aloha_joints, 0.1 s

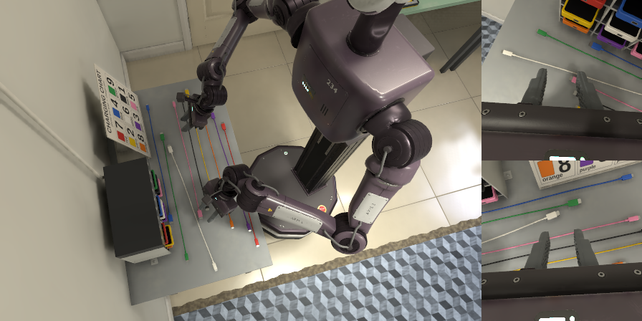R joints -5 52 -24 123 -39 -70 106, 433 -268 157, 51 -21 -84, -37 -93 0, 32. L joints 25 25 -49 103 -41 -79 98, 510 64 168, 55 6 -84, 11 -99 0, 40. Torso joints 852. Base. Camera 566 312 1255, -21 -30 -93, -88 48 4
[0.432, 0.433, -0.853, 1.806, -0.716, -1.382, 1.718, 0.36, -0.085, 0.909, -0.415, 2.138, -0.683, -1.221, 1.855, 0.30, 0.852, 0.000, 0.000, 0.000]

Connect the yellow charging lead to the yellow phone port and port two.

[0.457, 0.382, -0.947, 1.752, -0.594, -1.492, 1.811, 0.19, -0.146, 0.869, -0.355, 2.117, -0.673, -1.290, 1.923, 0.19, 0.852, 0.000, 0.000, 0.000]
